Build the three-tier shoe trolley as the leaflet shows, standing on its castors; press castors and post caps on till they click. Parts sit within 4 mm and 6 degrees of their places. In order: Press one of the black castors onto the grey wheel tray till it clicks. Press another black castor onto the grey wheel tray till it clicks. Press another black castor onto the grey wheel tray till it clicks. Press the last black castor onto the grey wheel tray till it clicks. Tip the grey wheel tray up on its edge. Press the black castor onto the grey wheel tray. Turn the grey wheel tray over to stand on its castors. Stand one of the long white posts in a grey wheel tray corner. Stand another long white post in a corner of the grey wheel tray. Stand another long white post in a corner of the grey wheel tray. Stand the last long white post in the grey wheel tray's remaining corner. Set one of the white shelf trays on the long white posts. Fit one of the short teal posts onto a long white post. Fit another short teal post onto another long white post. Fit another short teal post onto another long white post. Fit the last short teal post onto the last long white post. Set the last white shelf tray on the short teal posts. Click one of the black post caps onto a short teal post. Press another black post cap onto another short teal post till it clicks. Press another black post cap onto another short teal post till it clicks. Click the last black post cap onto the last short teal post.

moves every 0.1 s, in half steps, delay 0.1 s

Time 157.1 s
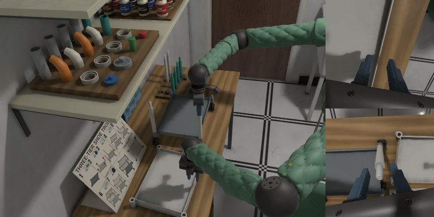C541 R517755535500600500489500401040e585720640 L503806473501600500593499463030e561697374

R486424559500486500500e505440529
R483438582500480500500e514460536
R478452596500474500500
R474466606500472500500
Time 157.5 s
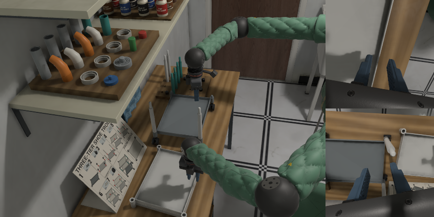C541 R514740546500600500499500400040e586706648 L503806473501600500593499463030e561697374

R474482606500472500500
R475500607500472500500
R473514613500472500500
R474520610500474500500e530504536
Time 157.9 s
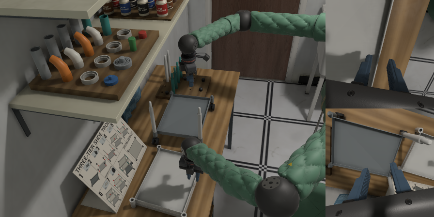C541 R508736568500600500520500402040e594703659 L503806473501600500593499463030e561697374

R472522611500472500500e528502532
R474520610501472502500e526502529
R474522610501472502500e523508524
R474520610500472500500e521506520
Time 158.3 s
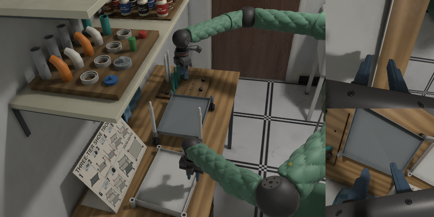C541 R501741591500600500540500408040e601703668 L503806473501600500593499463030e561697374

R473522613500472500500e516504516
R472522611500472500500
R472522611501472502500
R474522610501472502500
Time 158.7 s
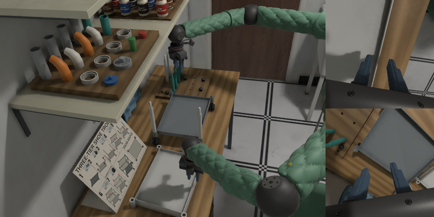C541 R495746614501600500557499418040e607703674 L503806473501600500593499463030e561697374

R475522612501472502500
R473522613501472502500
R474522610500472500500e489500490
R472522611500472500500e484500484
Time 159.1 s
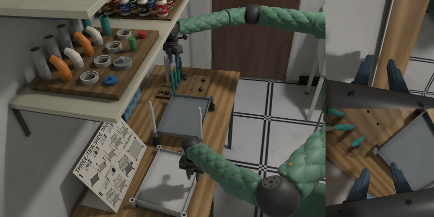C541 R489751637500600500573500431040e610704677 L503806473501600500593499463030e561697374

R472522611501472502500e479502480
R473522608501472502500e473506474
R475522612501472502500e465512467
R474522610501472502500
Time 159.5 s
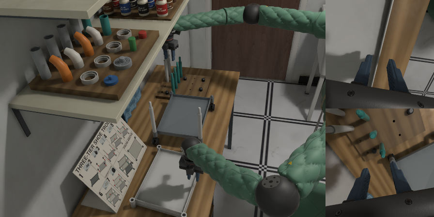C541 R483757661501600500585499448040e610703676 L503806473501600500593499463030e561697374

R475520607501474502500
R477520599501476502500
R481516583501480502500
R488510555503484501500
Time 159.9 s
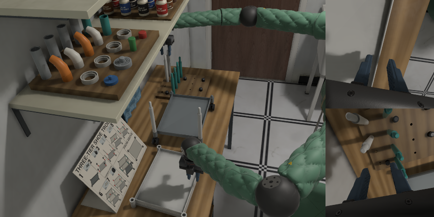C541 R477762683501600499594499465040e604704671 L503806473501600500593499463030e561697373

R496504533503490501500
hold
R504496502
hold
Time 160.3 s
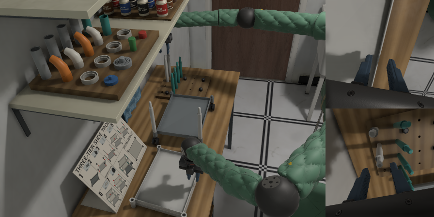C541 R475764691501600500596499473040e601704667 L503806473501600500593499463030e561697373

R503498501
hold
hold
R504506500
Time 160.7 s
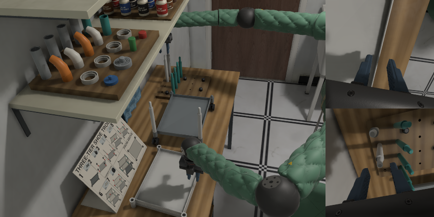C541 R474764691500600500596500472040e600704667 L503806473501600500593499463030e561697373

R504520500
R504540500
R505556501
R507568500
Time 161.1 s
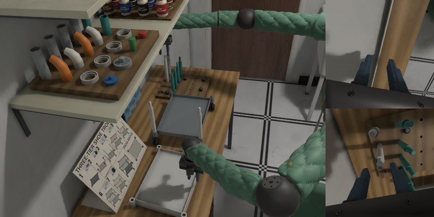C541 R474768691500600500596500473040e600706666 L503806473501600500593499463030e561697373

R506566499
R505558497
R506544499
R506528499
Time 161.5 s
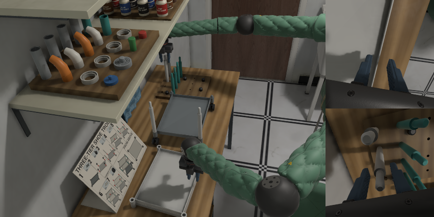C541 R474782691501600500596499472040e599713663 L503806473501600500593499463030e561697373

R507514500
hold
hold
R504496500498500501460
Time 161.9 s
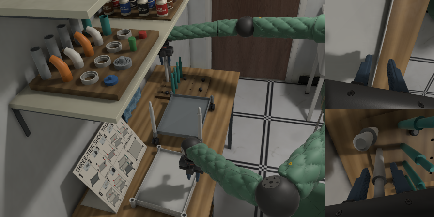C541 R475787691500600500596500472040e599715662 L503806473501600500593499463030e561697373

hold
hold
hold
hold
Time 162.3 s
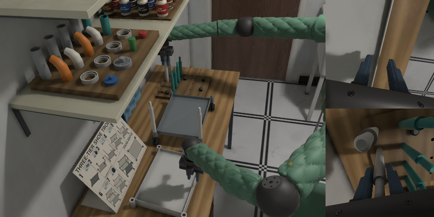C541 R474787691500600500596500472020e599715662 L503806473501600500593499463030e561697373

hold
hold
R506490499e470488464
R504480500e470486464
R504460502
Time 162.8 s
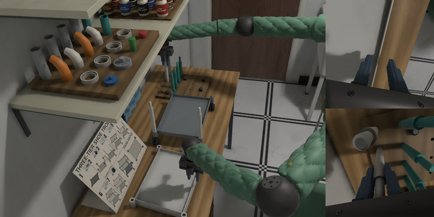C541 R475786691500600500596500472020e599714663 L503806473501600500593499463030e561697373

R505450497
R505434488
R503426473
R503426454
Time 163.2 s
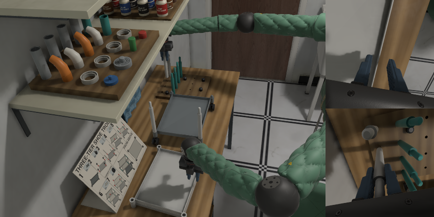C541 R474775690500600500596500472020e600710665 L503806473501600500593499463030e561697373

R505428437
R502428425e482474485
R502428416
R501428414
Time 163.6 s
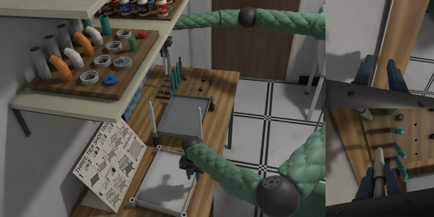C541 R474760676500600500596500473020e603705669 L503806473501600500593499463030e561697373

R502428413
R508430414
R516442421
R532458428e498492497
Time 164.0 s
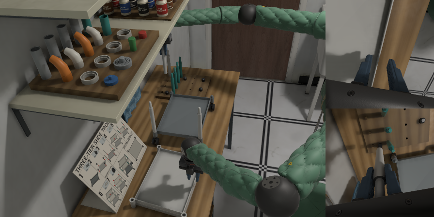C541 R475746658500600500596500472020e602700670 L503806473501600500593499463030e561697373

R552478435e512500512
R574500445
R591516449
R597526452
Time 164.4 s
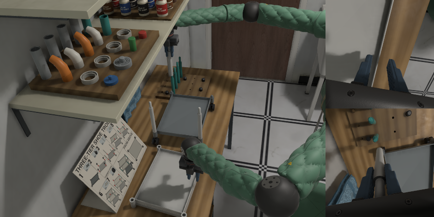C541 R486744644499600500596501472020e608700676 L503806473501600500593499463030e561697374

R598528454499500498500e545526534
R599528452
R602528452
R602528452
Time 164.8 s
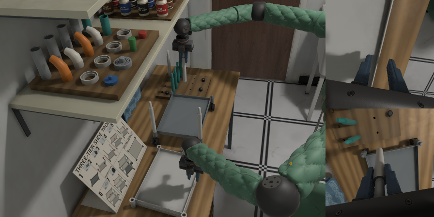C541 R506749634500600501596501472020e621704685 L503806473501600500593499463030e561697373

R600528453
R600530453e540524521
R597528455e536518518
R591526458e532516516
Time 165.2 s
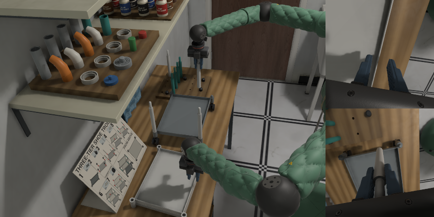C541 R526755624500600501596501472020e632709692 L503806473501600500593499463030e561697373

R580522463
R557514474
R537510483
R519504493
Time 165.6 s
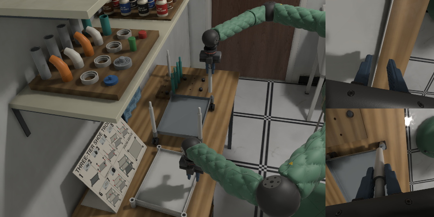C541 R540759617500600500596500472020e639711696 L503806473501600500593499463030e561697374

hold
hold
hold
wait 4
R504504502
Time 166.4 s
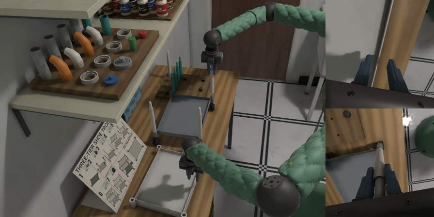C541 R542760617500600500596500472020e640712696 L503806473501600500593499463030e561697374

R504510502
R504516502
R504522502
R504524502
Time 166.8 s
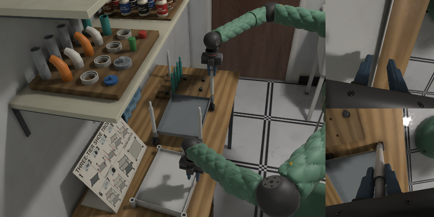C541 R542763617500600500596500472020e641713696 L503806473501600500593499463030e561697374

R504520502
R503518501
R503518501
R503514501
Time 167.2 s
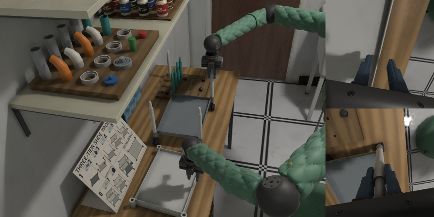C541 R542768617500600500596500472020e641715696 L503806473501600500593499463030e561697374

R501508502
hold
hold
R503504501
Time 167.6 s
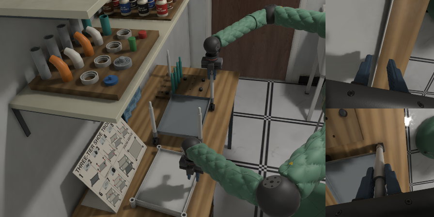C541 R542769617500600500596500472020e641716696 L503806473501600500593499463030e561697374

hold
R503498501
hold
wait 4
R503496501
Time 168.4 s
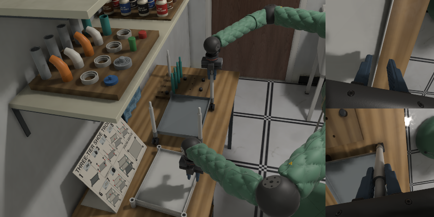C541 R542769617500600500596500472020e641716696 L503806473501600500593499463030e561697374

hold
R503496501500500500520
R503498501
hold
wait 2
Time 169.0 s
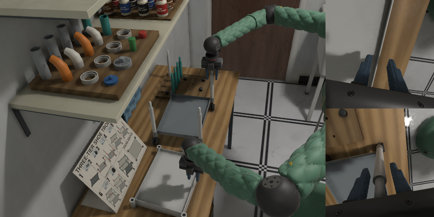C541 R542769617500600500596500472040e641716696 L503806473501600500593499463030e561697374

R504494502
R502488503
R502468503
R503446501
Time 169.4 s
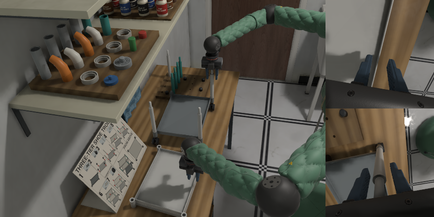C541 R542768617500600500596500472040e641716696 L503806473501600500593499463030e561697374

R504426502
R504416502499502503500
R503414517499506503500
R502424536499510503500
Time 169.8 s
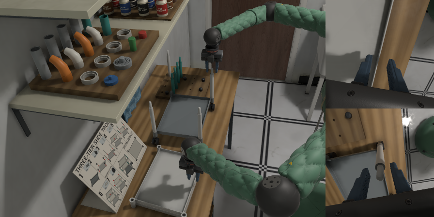C541 R542755617500600500596500472040e641711696 L503806473501600500593499463030e561697374

R497442562499518505500e522474515
R490462582497526511500e537480520
R481482594496532514500
R468498600496536514500
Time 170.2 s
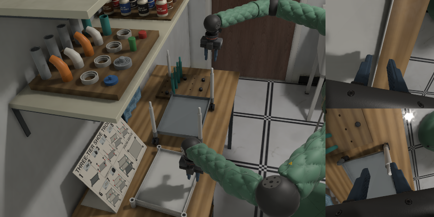C541 R540742628495600499592504460040e647705700 L503806473501600500593499463030e561697374

R454512596495536512500
R441526590495534512500
R436530588494534513500
R436532588492534514500
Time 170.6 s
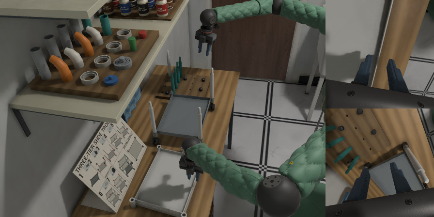C541 R531745648486599498578510439040e653706703 L503806473501600500593499463030e561697374

R437530587492534514500e483516491
R436530588492536514500
R435530587492534514500
R435532587492534514500
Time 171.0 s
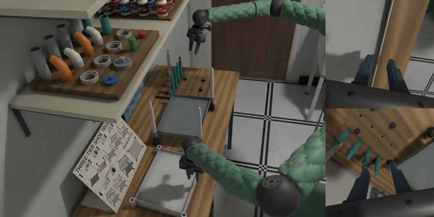C541 R517751667477597497559511420040e652709702 L503806473501600500593499463030e561697374

R435532587489534513500
R434530589489534513500
R435532587489532513500e453520474
R435532587487534514500
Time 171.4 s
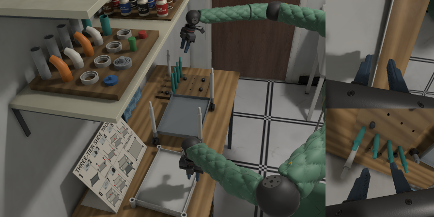C541 R503758685468595496538509408040e648714699 L503806473501600500593499463030e561697374

R441526581486532513500
R446524571488528512500
R458518555492522510500
R472512535497514506500
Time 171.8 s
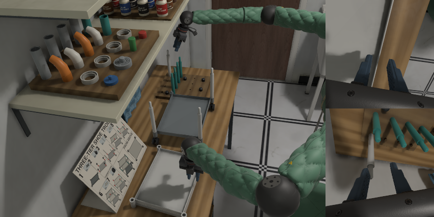C541 R491765703460591495516502401040e640717695 L503806474501600500593499463030e561697373

R487504517498508504500
hold
hold
R502496499
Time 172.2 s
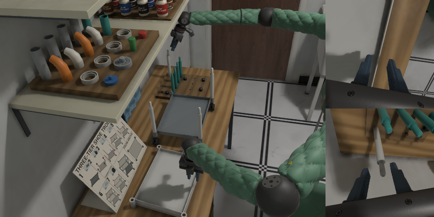C541 R487767708457590496509499400040e637719693 L503806474501600500593499463030e561697373

hold
R499502498
R495510499
R486526496
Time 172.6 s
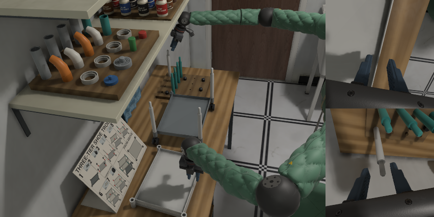C541 R486767708457590496509500400040e637719693 L503806473501600500593499463030e561697373

R479542496
R475554494
R474554495503500501500e446520460
R476550495e446516460
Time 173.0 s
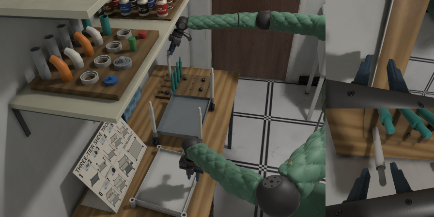C541 R482776707457590496509499400040e632722689 L503806473501600500593499463030e561697373

R482540497
R489526497
R495514499
hold
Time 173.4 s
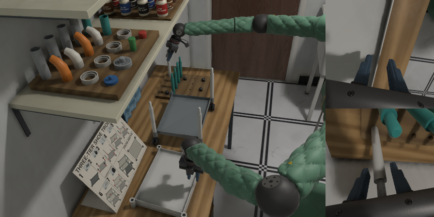C541 R477785706457590496509500400040e627725685 L503806473501600500593499463030e561697373

R502500499
R503498501500500500460
hold
hold
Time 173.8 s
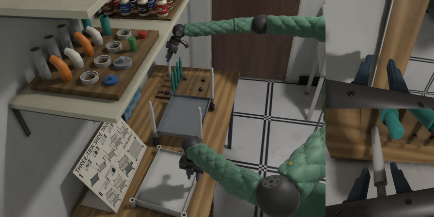C541 R477786706457590497509500400040e626725684 L503806473501600500593499463030e561697373

hold
hold
R503492498
R503484498
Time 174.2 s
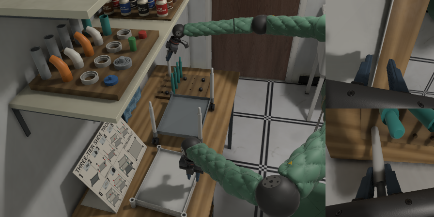C541 R477786706457590497509500400020e626725684 L503806473501600500593499463030e561697373

R502468499
R502452499
R499442487500498500500
R495438471500494500500
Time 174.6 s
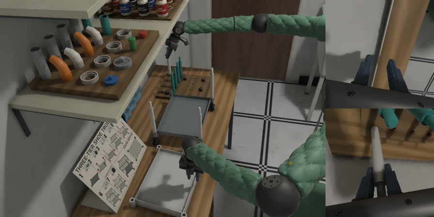C541 R477780706457590497509500400020e626723685 L503806473501600500593499463030e561697373

R489448446500492500500
R480458419498488501500e464490477
R475470401500486500500e457494470
R471472390500484500500e448498463
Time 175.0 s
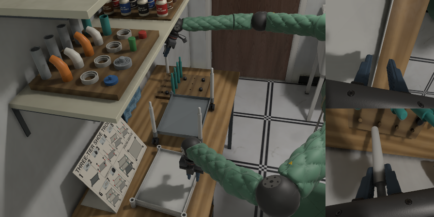C541 R473770693457590493516500401020e625720685 L503806473501600500593499463030e561697373

R471478387500482500500e448504459
R472478389500482500500e447502457
R477476386498482501500e451502459
R489476390498484501500
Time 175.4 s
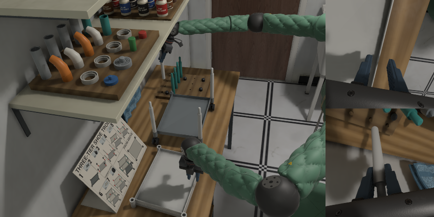C541 R467766670458590489528501404020e619719681 L503806473501600500593499463030e561697373

R512478398500484500500
R537478404500482500500
R556480414500482500500
R567482421497484499500e519508512
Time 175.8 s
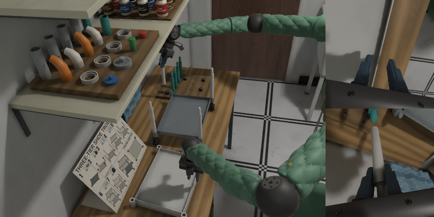C541 R470762649460590484539501408020e618720679 L503806473501600500593499463030e561697373

R563486438497488499500e516504512
R548490456499490498500
R531496473
hold
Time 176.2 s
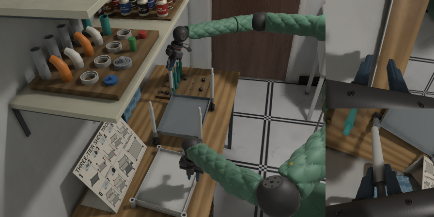C541 R481760636462590480547501412020e624720684 L503806473501600500593499463030e561697373

hold
R504496502
hold
hold
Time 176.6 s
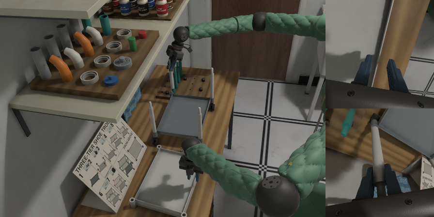C541 R482760636462590480547500412020e624720684 L503806473501600500593499463030e561697373

hold
hold
R503496501
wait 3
R500500500
R496506498
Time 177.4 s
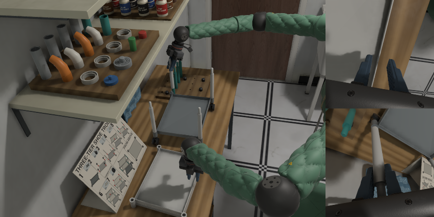C541 R482760636462590480547500412020e624720684 L503806473501600500593499463030e561697373

R494514494
R493520495499500503500
R496522498
R500520500
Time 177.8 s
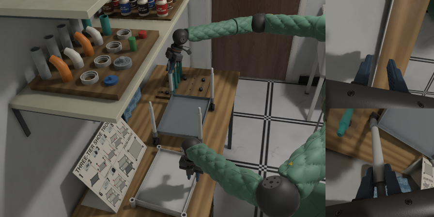C541 R480764634461590480547500412020e623722683 L503806473501600500593499463030e561697373

R503518501
R503518501
R503514501
R503510501
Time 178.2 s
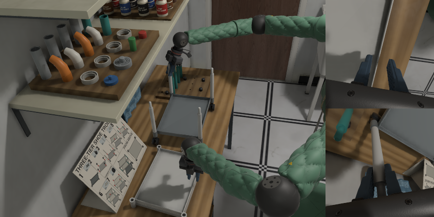C541 R480768634461590480547501412020e623724682 L503806473501600500593499463030e561697373

R503504501
hold
hold
R503498501
hold
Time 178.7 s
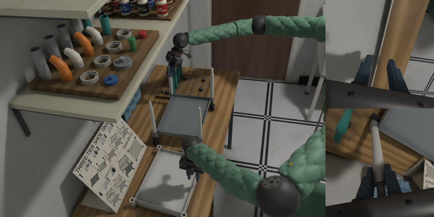C541 R480769634461590480547501412020e623725682 L503806473501600500593499463030e561697374

hold
hold
R504496500
hold
